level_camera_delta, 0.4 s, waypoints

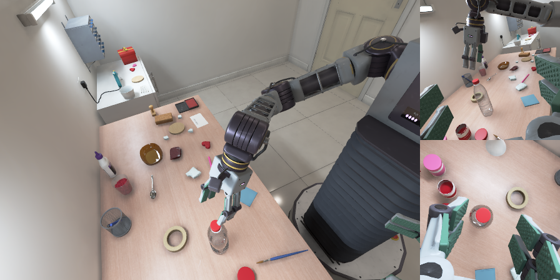R -34 497 236, -35 90 -25, -61 -1 80, 67. L 295 444 110, -82 7 57, 58 0 82, 112. Camera 1546, -8 72 69, 99 10 0

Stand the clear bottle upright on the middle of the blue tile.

R490529490499500500500 L500500501500500500500
